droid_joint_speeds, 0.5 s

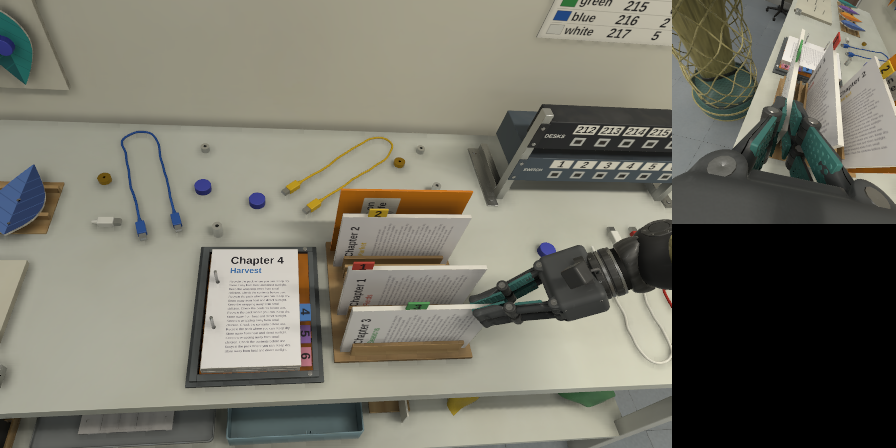R joints 116 29 35 88 -4 -72 57, 714 -112 944, -53 59 -61, 74 67 0, 7. Torso joints 638. Camera 306 -67 1522, 53 29 -80, 60 -79 11

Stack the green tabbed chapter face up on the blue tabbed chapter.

[0.08, 0.01, 0.00, 0.02, 0.02, -0.04, 0.03, 1.00, 0.000]
